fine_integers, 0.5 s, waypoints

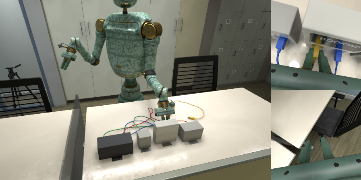R 456 -262 274, 64 0 -77, 0 -100 1, 27. L 343 542 47, 36 44 -83, 77 -64 -1, 14. Base. Camera 1019 817 685, -70 -53 -48, -60 80 0
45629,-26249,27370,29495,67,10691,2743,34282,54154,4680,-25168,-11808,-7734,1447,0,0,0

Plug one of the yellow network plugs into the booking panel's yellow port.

45717,-26148,27358,29490,74,10668,2743,35476,55431,4769,-25080,-11771,-7927,43,-10,-15,2
